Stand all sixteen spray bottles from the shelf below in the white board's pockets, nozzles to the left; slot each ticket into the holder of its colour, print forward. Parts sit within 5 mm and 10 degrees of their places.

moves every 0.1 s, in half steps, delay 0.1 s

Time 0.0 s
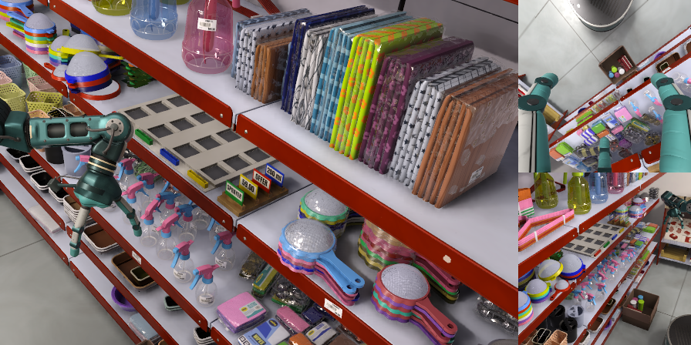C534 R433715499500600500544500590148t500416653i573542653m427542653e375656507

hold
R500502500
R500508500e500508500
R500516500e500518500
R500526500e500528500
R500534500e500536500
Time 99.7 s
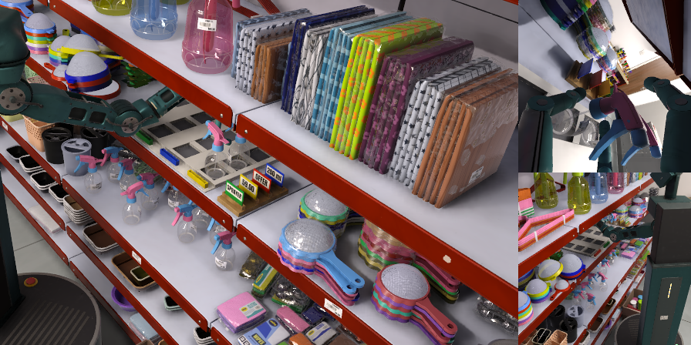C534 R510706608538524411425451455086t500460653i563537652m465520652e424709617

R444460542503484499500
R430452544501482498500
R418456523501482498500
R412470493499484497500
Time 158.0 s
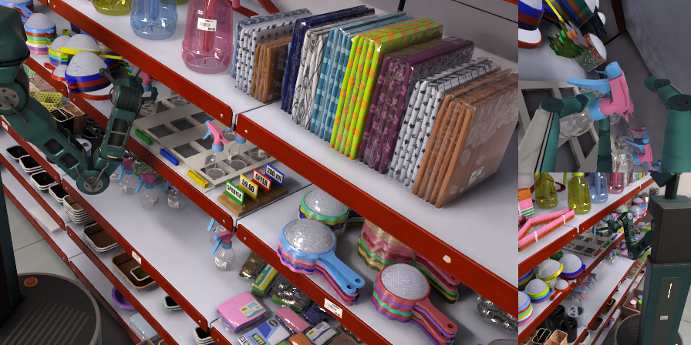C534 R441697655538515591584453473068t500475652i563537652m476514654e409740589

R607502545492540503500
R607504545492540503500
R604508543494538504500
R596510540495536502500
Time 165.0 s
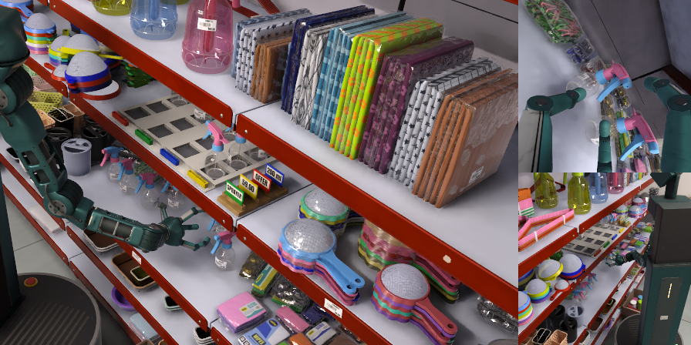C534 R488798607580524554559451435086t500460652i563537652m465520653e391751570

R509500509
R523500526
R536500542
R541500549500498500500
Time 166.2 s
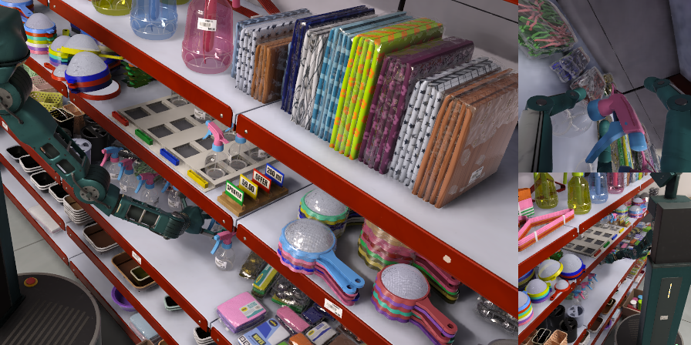C534 R502798623580524555559451436086t500460652i563537652m465520653e410741576

hold
Rt500506501m503498501
hold
Rt500507501
Rt500508500m504498501
Rt500509499m504497500
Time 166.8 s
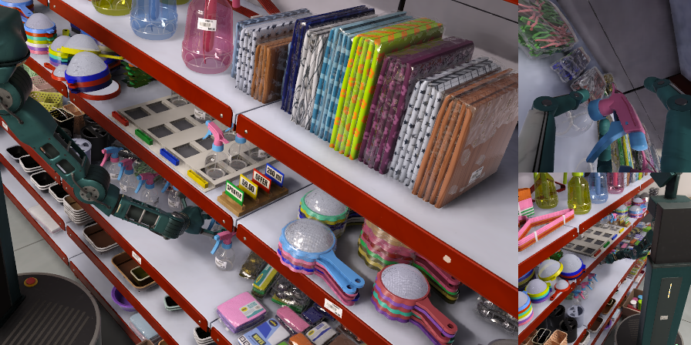C534 R502798623580524555559451436079t500466653i563537652m468518654e410741576

Rm505497500
Rm505497500
Rm505497500
Rm505497499
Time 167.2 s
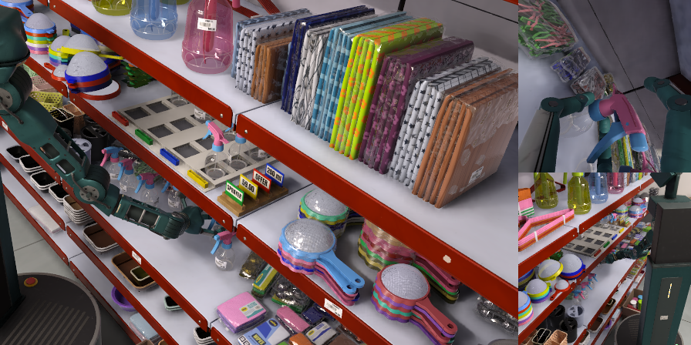C534 R502798623580524555559451436070t500474652i563537652m473515654e410741576

Rm506497499
Rt500501500m506496499
Rt500502500
Rt500503500m506496498
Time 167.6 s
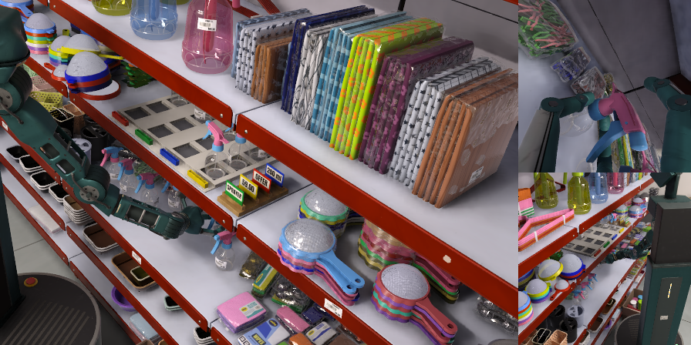C534 R502798623580524555559451436068t500473653i563537652m477513654e410741576

R498496495500502500500t500505499
R492488485501508498500t500506499
R478480472501514498500t500507498
R464470458501522498500
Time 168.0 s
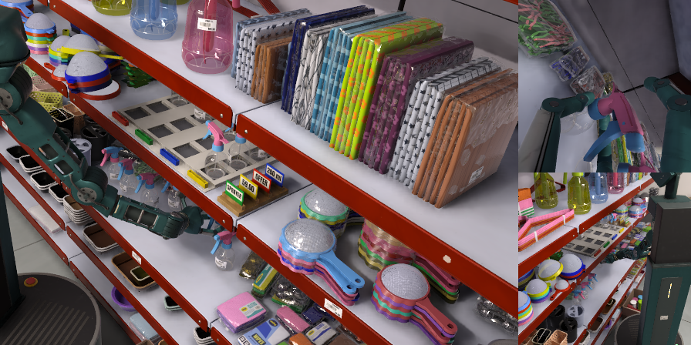C534 R501797621582524552557451434067t500474653i563537652m477513654e402746576

R456464448503526499500
R446460436503532499500
R440456427501538498500
R432454425498540499500
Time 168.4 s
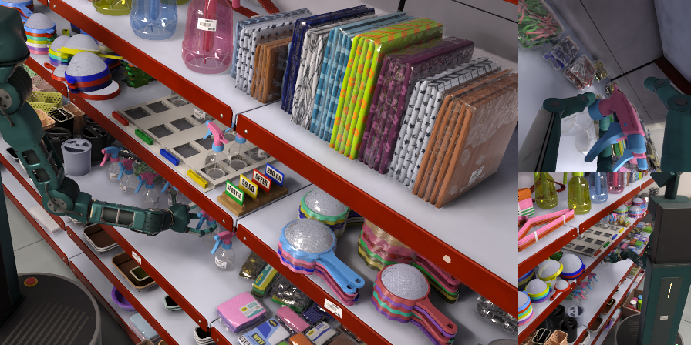C534 R491790609591524535542452423067t500475653i563537652m476514654e378755574

R432452425500540500500
R434452426500540500500
R434454424501540498500
R434452426501540498500
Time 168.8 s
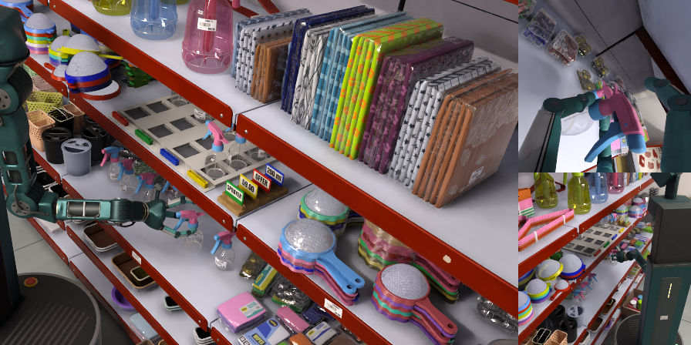C534 R477780592596525508520452415067t500475653i563537652m476514654e356757573

R434450426500540500500
R444436431498542499500
R456424439498542499500
R469410454499540497500
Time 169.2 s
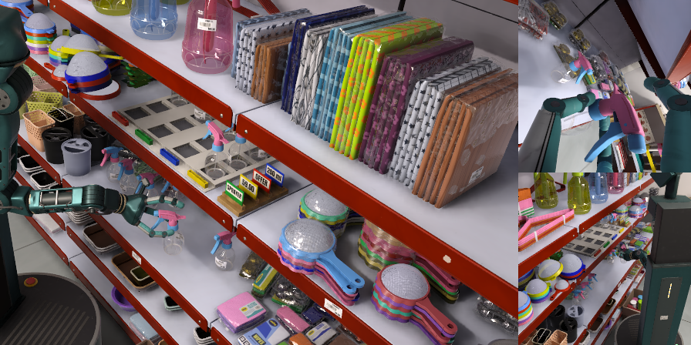C534 R464769577595525480494451413067t500475653i563537652m476514654e343755573

R477402465499540497500
R486400473498540495500
R493404481498540495500
R501410494496542494500
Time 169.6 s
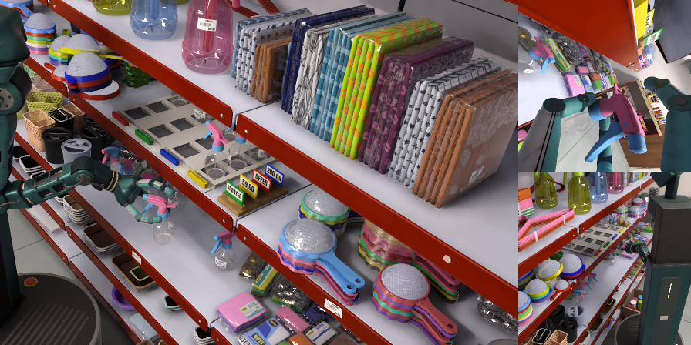C534 R459749569586523455470451418067t500475653i563537652m476514654e347756571

R505414503495542493500
R507408517495540496500
R504398529496538498500
R502392541498532499500
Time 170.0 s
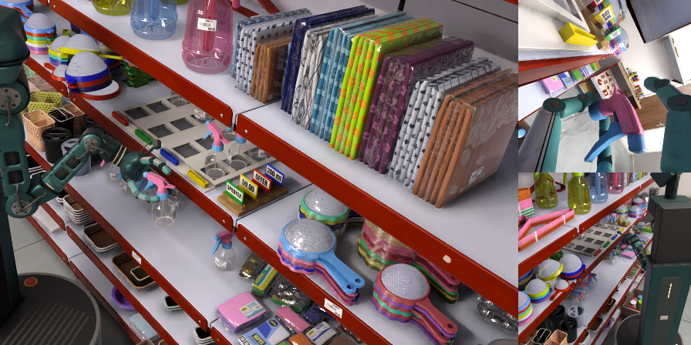C534 R460730570571518432447450431067t500475653i563537652m476514654e371756579

R501394549502528501500
R503400559504524502500
R507408568503520504500
R516422581503518504500
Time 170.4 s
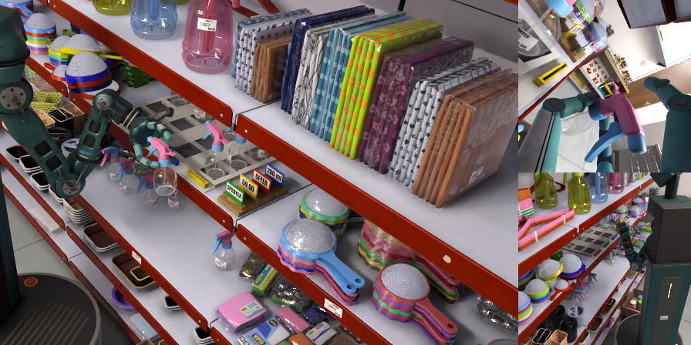C534 R460709581556520420435451442067t500475653i563537652m476514654e394745601

R525438592504518502500
R534462601504518500500
R538484605504516500500
R537502598504514500500
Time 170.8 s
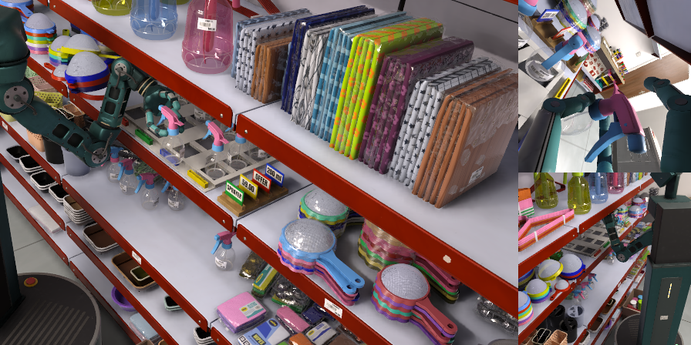C534 R465698600545523414428451450067t500475653i563537652m476514654e403731618

R534512585503510499500
R529518565503508499500
R521518548
R512512526500502500500
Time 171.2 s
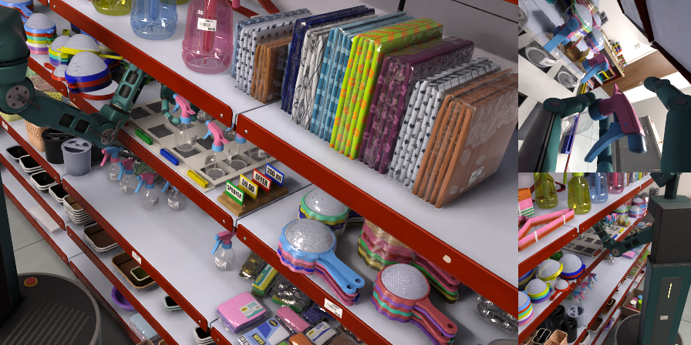C534 R471700616538524411424453455067t500475653i563537652m476514654e405724625

R505506509500500500500
hold
R499500497
hold
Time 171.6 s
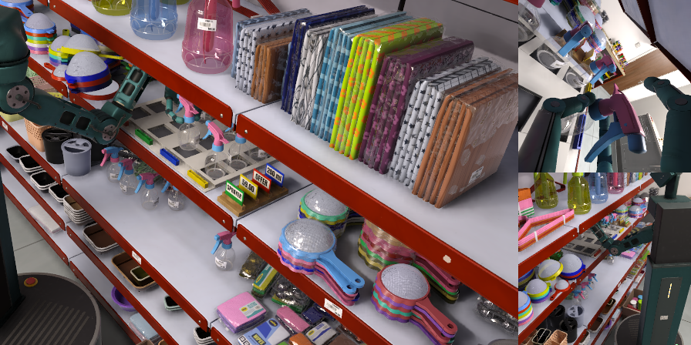C534 R472701618537524410424453455067t500475653i563537652m476514654e405723625

R498508499499496502500
R497518501499494502500
R497522501499496502500
R497522501499498502500
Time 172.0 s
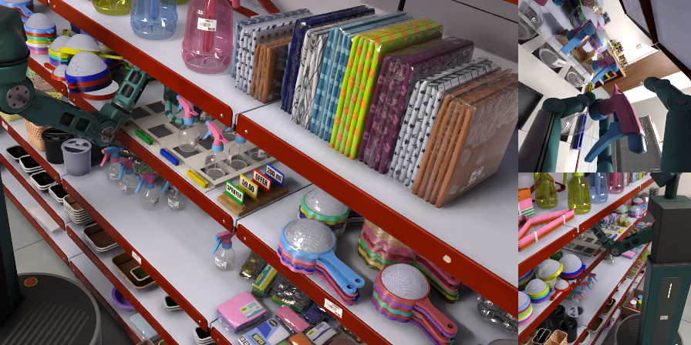C534 R472703618540524411426452454067t500475653i563537652m476514654e404725624

R500520500
R500514500
R502508496
R503504493
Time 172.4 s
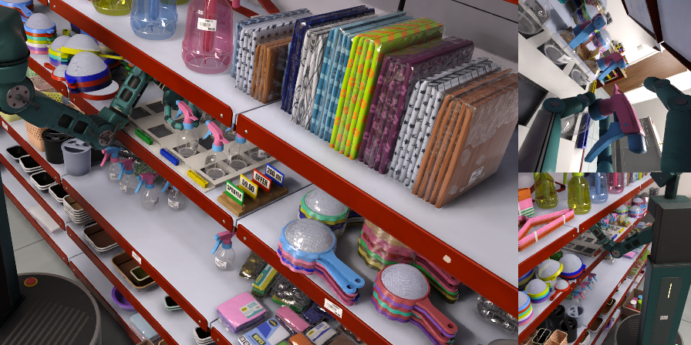C534 R472707618540524411426451453067t500475653i563537652m476514654e403727623

hold
R502502496
hold
hold
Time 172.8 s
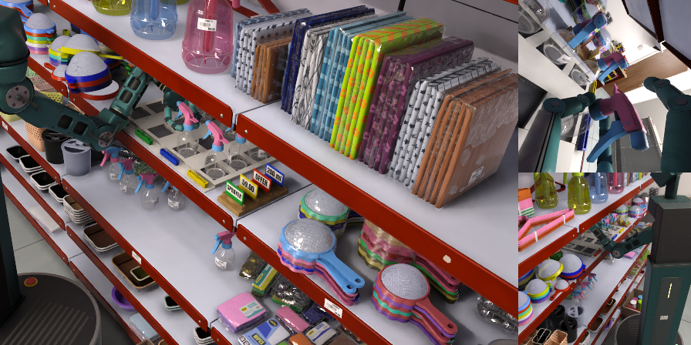C534 R472707617540524412426451453067t500475653i563537652m476514654e403727622

Rt500493500m495503500
Rt500495498
Rm496502499
Rt500494499m496502499
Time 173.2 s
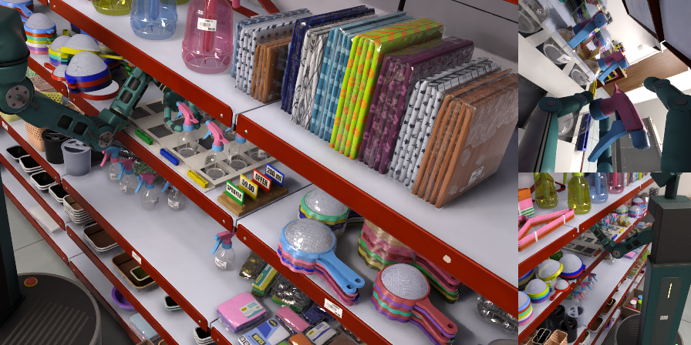C534 R472707617540524412426451453073t500471651i563537652m472516654e403727622

Rt500490501m496502499
Rt500489501m495503499
Rt500493501m495503500
hold
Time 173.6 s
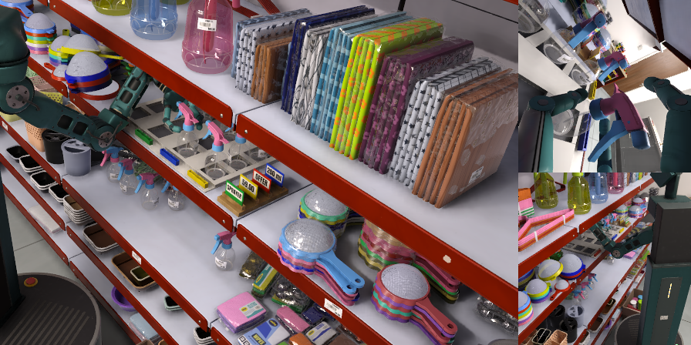C534 R472707617540524412426451453084t500460652i563537652m468519653e403727622

Rm497502500
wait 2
R483494516501492498500
R466494530503484499500
R439508530501476498500
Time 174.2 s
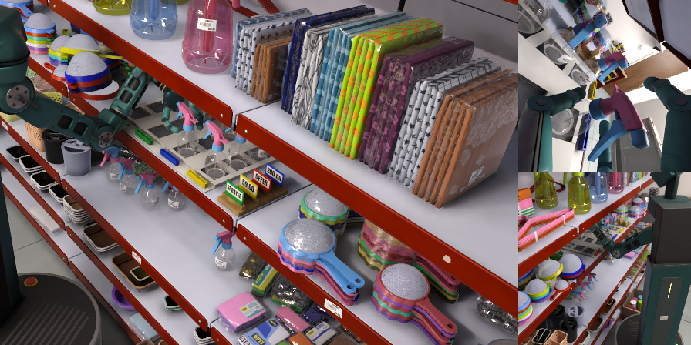C534 R470707619543524413428452451087t500459653i563537652m465520653e400729623

R422526515499474497500
R408538493497474496500
R401538470497476496500
R399532456496480498500
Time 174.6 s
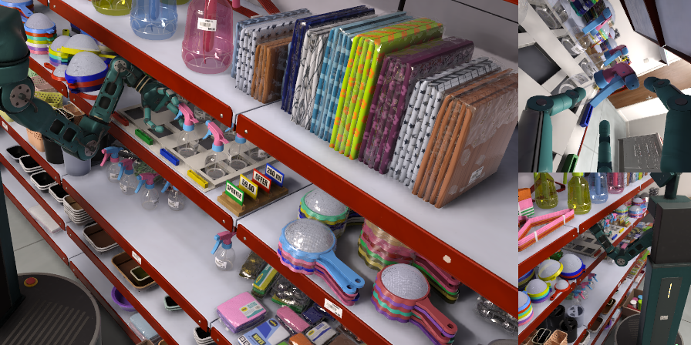C534 R454712622559523423437453438087t500459653i563537652m465520653e385742616

R401524448496480498500
R401524448496480498500
R406530450495480497500
R421546462495478497500
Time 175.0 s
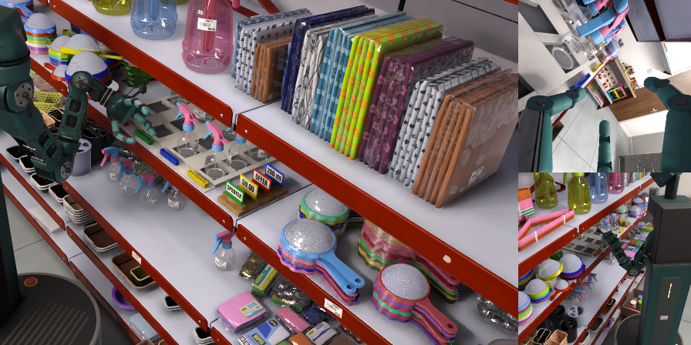C534 R434718612571521433447452429087t500459653i563537652m465520653e369752599

R440564478495476497500
R465582494497472501500
R486592506498468504500
R501588512499464506500
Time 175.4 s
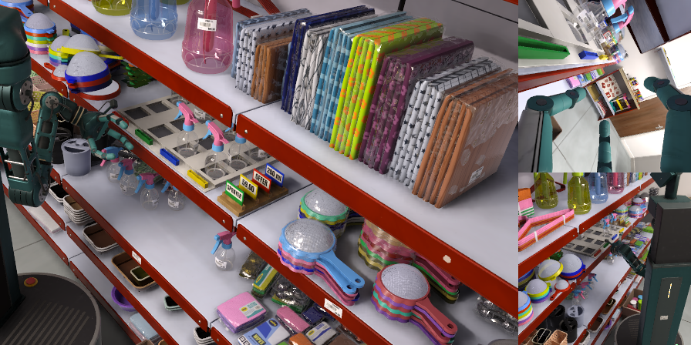C534 R423731608583518448462451422087t500459653i563537652m465520653e361757573

R510578511500462509500
R511568510502462510500
R505564509504462511500
R498564508502460510500
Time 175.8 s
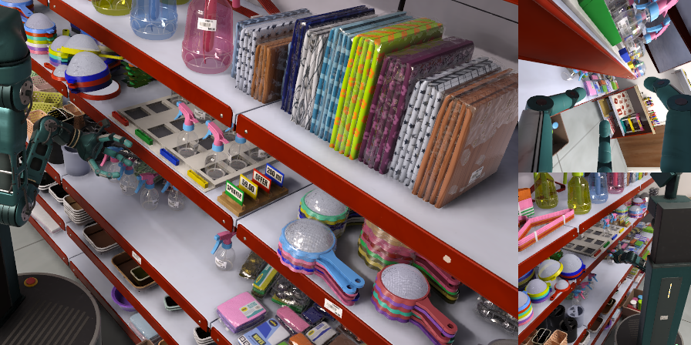C534 R425748611593523471486449415087t500459653i563537652m465520653e356754553

R496566509500460509500
R492568512500460509500
R489568519500460509500
R489566528501460507500
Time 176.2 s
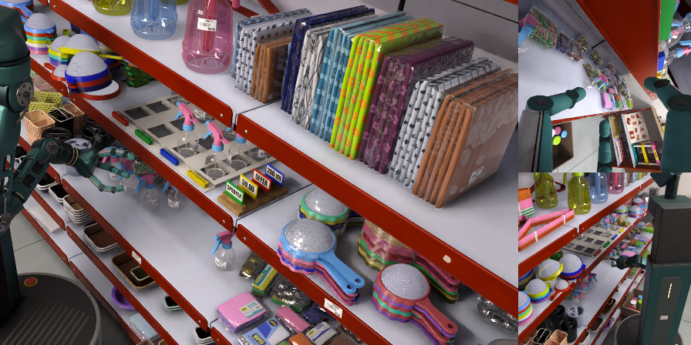C534 R424762615596529498514450415087t500459653i563537652m465520653e347749540

R493562539500460504500
R496556549501460503500
R497552556500460500500
R498550559501460498500
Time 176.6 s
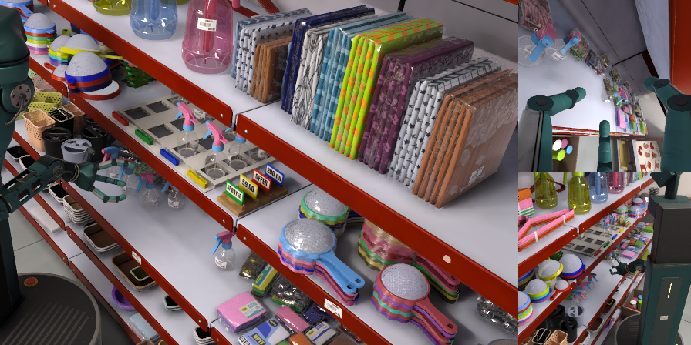C534 R423774624592532524538450422087t500459653i563537652m465520653e338748543

R499550557501460498500
R500548555503460499500
R500548555504460497500
R502548552505460498500
